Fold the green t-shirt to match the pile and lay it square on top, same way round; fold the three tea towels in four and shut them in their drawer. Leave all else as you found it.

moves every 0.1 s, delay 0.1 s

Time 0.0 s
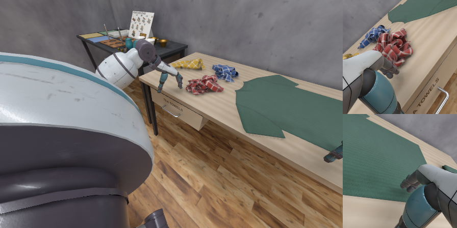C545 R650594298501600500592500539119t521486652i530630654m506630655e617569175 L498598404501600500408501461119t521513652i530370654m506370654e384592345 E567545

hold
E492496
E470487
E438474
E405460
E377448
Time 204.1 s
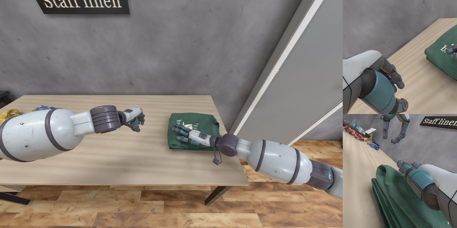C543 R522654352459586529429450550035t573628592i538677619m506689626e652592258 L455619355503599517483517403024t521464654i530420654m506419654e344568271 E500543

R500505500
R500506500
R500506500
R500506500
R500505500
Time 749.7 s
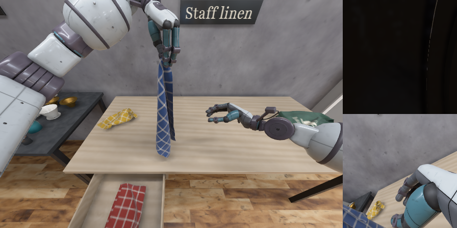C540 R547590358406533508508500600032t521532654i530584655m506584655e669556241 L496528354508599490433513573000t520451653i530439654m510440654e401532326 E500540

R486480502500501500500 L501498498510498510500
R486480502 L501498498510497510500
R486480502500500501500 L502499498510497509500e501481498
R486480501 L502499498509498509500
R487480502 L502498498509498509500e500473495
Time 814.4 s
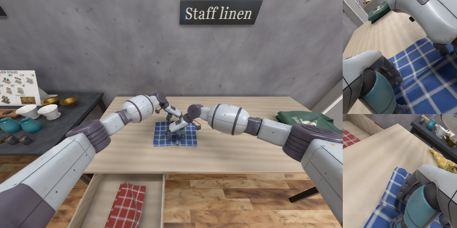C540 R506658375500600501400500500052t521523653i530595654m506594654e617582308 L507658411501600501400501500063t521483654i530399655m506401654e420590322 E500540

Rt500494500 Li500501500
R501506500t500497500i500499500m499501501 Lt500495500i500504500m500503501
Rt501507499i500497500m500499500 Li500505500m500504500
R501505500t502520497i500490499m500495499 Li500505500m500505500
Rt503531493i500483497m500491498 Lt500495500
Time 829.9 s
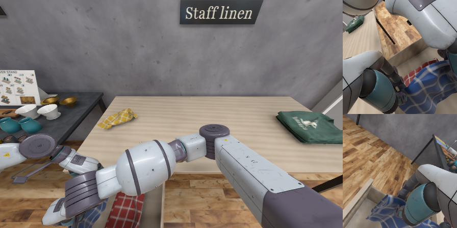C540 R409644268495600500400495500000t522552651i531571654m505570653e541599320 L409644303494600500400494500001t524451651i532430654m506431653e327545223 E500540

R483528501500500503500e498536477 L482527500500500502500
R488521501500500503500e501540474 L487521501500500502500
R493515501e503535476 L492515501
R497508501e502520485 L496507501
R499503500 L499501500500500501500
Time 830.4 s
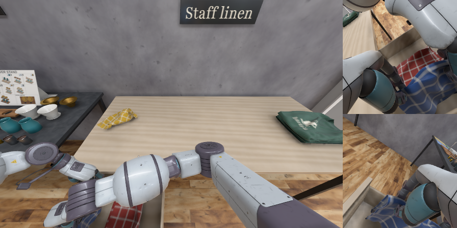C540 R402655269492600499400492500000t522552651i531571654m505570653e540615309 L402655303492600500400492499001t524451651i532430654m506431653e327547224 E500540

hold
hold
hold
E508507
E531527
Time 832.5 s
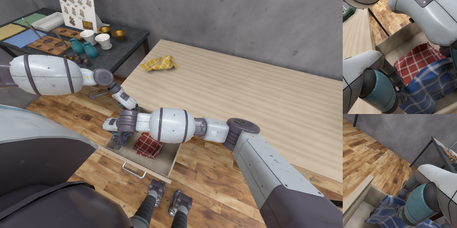C560 R424654308489599505408488538000t522552651i531571654m505570653e569612288 L438654341489599505408488538001t524451651i532430654m506431653e340544298 E523560

R507513497501500502500 L507513498501500502500
R510512496501500502500 L510512495501500502500
R513511494501500502500 L513511494501500502500
R514509494501500502500 L514509494501500502500
R514508494501500503500 L514508494501500502500
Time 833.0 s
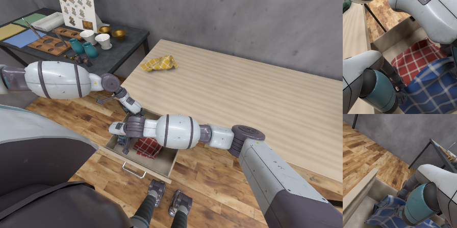C560 R429660306486599507409484538000t522552651i531571654m505570653e576616282 L443661339486599506409484538001t524451651i532430654m506431653e343550302 E523560

R514508494501500503500 L514507494501500503500
R514507494501500502500 L515506494e508509510
R515506494501500502500 L515505493501501502500
R515506494501500502500e518501489 L514505494502501503500
R515507493500500502500e518502489 L515507493501500503500
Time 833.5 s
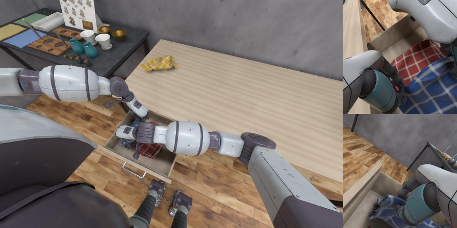C560 R437664303481598509410480537000t522552651i531571654m505570653e585619275 L451664336481598508410479538001t524451651i532430654m506431653e347555306 E523560

R514507494500500503500e517502487 L515507494501500502500
R514507494501500503500e517503486 L514506494501500502500
R512505495501500502500 L512505495501500502500
R511505495500500502500 L511505495501500502500
R509504497 L508504496
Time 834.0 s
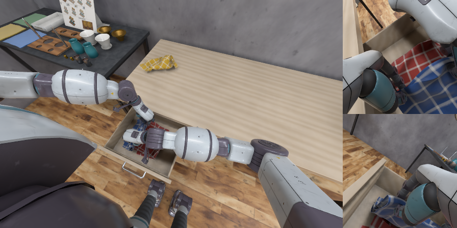C560 R444667300477597510411475537000t522552651i531571654m505570653e594620268 L458667333477597510411475538001t524451651i532430654m506431653e351561310 E523560

R506503498 L506503497
R502501499501500500500
hold
L500500500
hold
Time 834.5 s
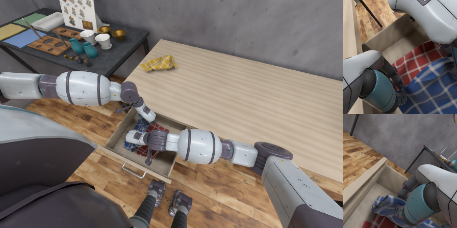C560 R445668299477597510411474537000t522552651i531571654m505570653e595620267 L459668333477597510411475537001t524451651i532430654m506431653e352563311 E523560

L500500500500500501500
L500500500
R502499499 L502499499
R504498498500500501500 L503498499
R506496498 L505496498500500501500
R507496497500500501500 L507496497
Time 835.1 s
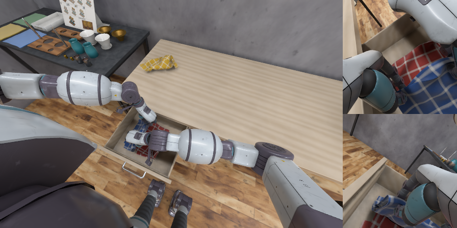C560 R446667299476596510411474537000t522552651i531571654m505570653e597620266 L460667332476597510411474537001t524451651i532430654m506431653e353564312 E523560

R508496497500500501500 L509496496501500501500
R508497496500500501500 L509497496501500502500
R509498496500500502500 L509498496
R509499496 L509499497501500502500
R509499497501500502500 L509499497501500502500
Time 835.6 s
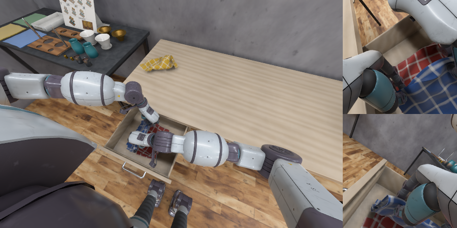C560 R451666297473596510412471537000t522552651i531571654m505570653e602619262 L465666330474596511412471537001t524451651i532430654m506431653e355567314 E523560

R508500497 L508499497501500502500
R506500497500500501500 L506500497
R504500498500500501500 L504500498500500501500
L502500499
hold
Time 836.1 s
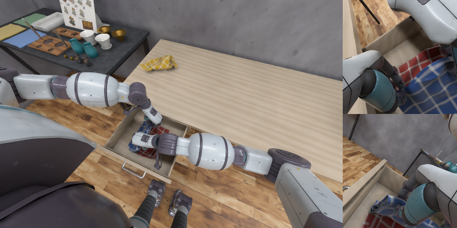C560 R454665295471595511412469537000t522552651i531571654m505570653e606619259 L468666329471595512412469537001t524451651i532430654m506431653e358569316 E523560

hold
R501502500 L501502499e502498503
R502505499501500501500 L502505499
R503508498 L503507499501500501500
R503509498501501502500 L504509498501500502500
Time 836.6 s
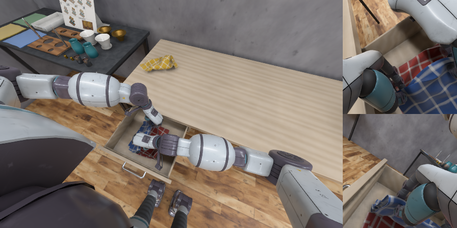C560 R455667295471595512412468536000t522552651i531571654m505570653e606619257 L469667329471595512412468536001t524451651i532430654m506431653e359569317 E523560

R504510498501501502500 L504510498501500502500
R505512497501500502500 L505511497
R506512498501500502500 L506511497501500501500
R506511498e505500492 L506511498501500502500
R506511498501500501500e505500493 L506511498501500502500
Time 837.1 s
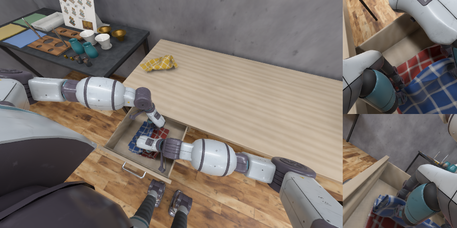C560 R457673294468594514414465537000t522552651i531571654m505570653e609621251 L471673328468594514413465536001t524451651i532430654m506431653e363575319 E523560

R506511497501500502500 L506511497501501502500
R506512496 L506512497
R506511497501500502500 L506511497501500501500
R507511498501500502500 L506511497501500502500
R507511497500500502500 L506510498501500502500
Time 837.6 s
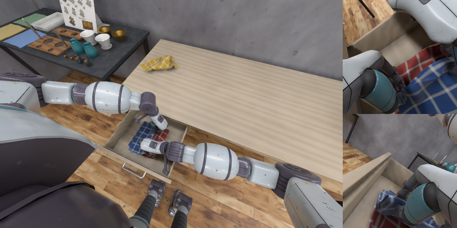C560 R461679293465592515415461536000t522552651i531571654m505570653e612622246 L474679326465592515415462536001t524451651i532430654m506431653e368581321 E523560

R506509497500500502500 L507509498501500501500
R505508498 L505508498501500501500
R504507499501500501500 L504506498
R502505499 L503504499500500501500
hold
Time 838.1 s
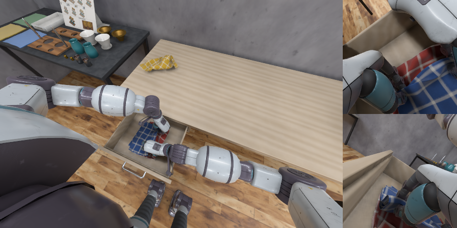C560 R463683292462591516416459535000t522552651i531571654m505570653e613623242 L477683325463592516416460535001t524452651i532430654m506431653e371584322 E523560

L500501500
Rm501490495
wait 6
R502500499 L501500499
R503499499t503525489i498481492m501492497 L502499499t501474489i497520492m500508497
R503499499t500506497i499494497m501500499 L503499499t499492497i498506497m500500499
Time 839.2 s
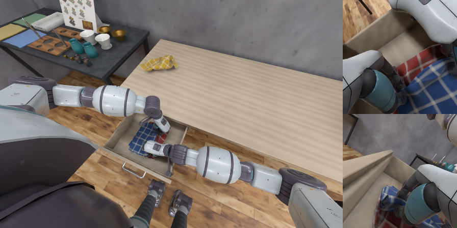C560 R463683291462591516416459535000t522552651i531571654m505570653e614622242 L477683325463591516416460535001t524452651i532430654m506431653e371585322 E523560

R503499499t499494501i499500500m500502501 L503499499t498503501i499499500m499497501
R503499499t499488502i500505501m500506502 L503499499t498509502i500493500m500492501
R502498499t499490502i500504501m500504502 L503498499t498507502i500496501m500496501
R502499499t500491501i500506500m500505500 L503498499t499508501i500494501m500495501
R503499499t500499500i500501500m500501500 L503499499t500502500i500499500m500499500
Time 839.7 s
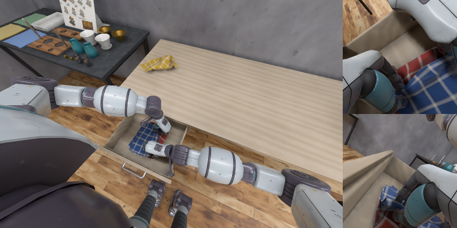C560 R465682291462591516416459535014t521541653i530575655m506575655e615622241 L479682324463591516416460535014t521459654i530425655m506425654e372585322 E523560

R503499499t500497500i500503500m500503500 L503499499t500504500i500496500m500496500
R503499499t500495500i500506500m500506500 L503499499t500506500i500494500m500494500
R502499499t500493500i500508500m500508500 L502499499t500507500i500493500m500493500
hold
hold
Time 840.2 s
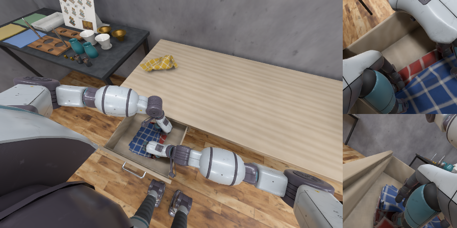C560 R466682290462591516416459535029t521534653i530583655m506583655e616621240 L480682324463591516416459535030t521467654i530417655m506417655e373586322 E523560

hold
hold
R504500499 L503500498e503499503
R508499497 L507499497
R512498495 L512498496
R513495494499500499500 L514496494500500499500
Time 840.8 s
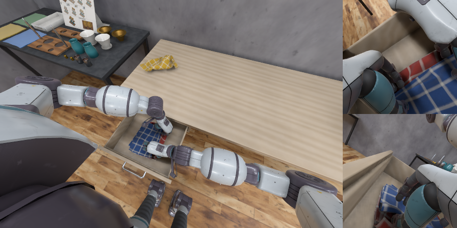C560 R468682290462591516416459535032t521532653i530584655m506584655e619620239 L482682323463591516416459535032t521468653i530416655m506416655e375587324 E523560

R513491495498500497500 L513491494499500498500
R511486496498499496500 L511486495498500497500
R507483497498499496500 L507482497498500495500
R503481499498500495500 L503481499498500495500
R501480500498500495500e501489517 L500480500498500495500e490486500
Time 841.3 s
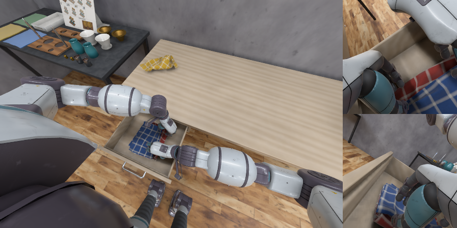C560 R474675287467594513414465536032t521532653i530584655m506584655e623613242 L488675321468594514414465536032t521468653i530416655m506416655e375586324 E523560

R500478500498500495500e501488520 L500479500498500495500
R499478500498500495500e500489519 L499478501498499496500
R499479500498500496500e498491517 L499479500498500496500
R499479501498500496500e498491516 L499479501498500496500
R499479501498500496500e498491516 L500480500498500497500
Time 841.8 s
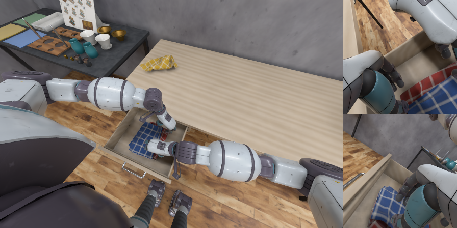C560 R474664287476596510411473537032t521532653i530585655m506585655e623608251 L488664320476596511411474537032t521468653i530416655m506416655e369578323 E523560

R499479500498500497500e498490516 L499480501499500497500
R499479500499500497500e498491516 L499480501499500497500
R499479501499500497500e497491517 L499479501498500497500
R498479501499500497500e496490518 L498479501498500497500
R498479501498499497500e495489518 L498480501498500497500
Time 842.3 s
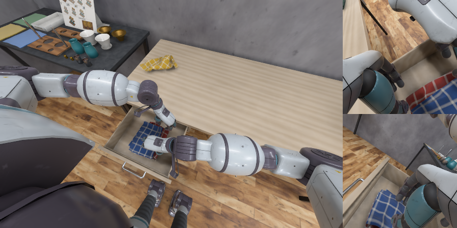C560 R474653287481598508410480538032t521532653i530585655m506585655e622603259 L488652321482598508410480538032t521468653i530416655m506416655e365572322 E523560

R498479502498499497500e494489518 L498480501499500497500
R498482501499500497500e494490517 L498482501499500498500
R498484501499500497500e495491515 L498484501499499498500
R498488501499500498500e495493511 L499488501499499498500
R499492501e497495508 L499492500499500499500
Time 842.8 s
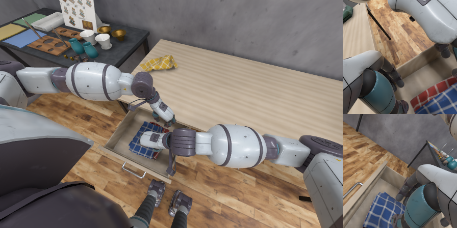C560 R473643288486599506409485538032t521532653i530585655m506585655e619598268 L487643321486599506409485538032t521468653i530416655m506416655e361567320 E523560

R500496500e499498504
Re499499501 L500499500
hold
hold
R505498501500501499500 L500495505499499497500
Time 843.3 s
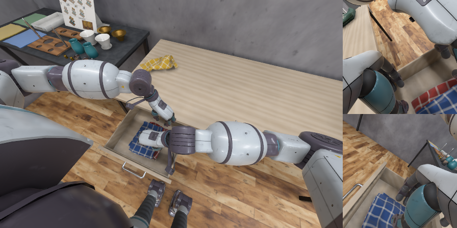C560 R473641288487599505409486538032t521532653i530585655m506585655e619598268 L487641321487599506409486538032t521468653i530416655m506416655e361567320 E523560

R511496503500503499500 L501489512498497494500
R517493504499504499500 L501483518497495491500
R522492505499505499500 L502480522496494488500
R527491508500506499500 L502478526496493487500
R530491509500506499500 L502479529496493486500
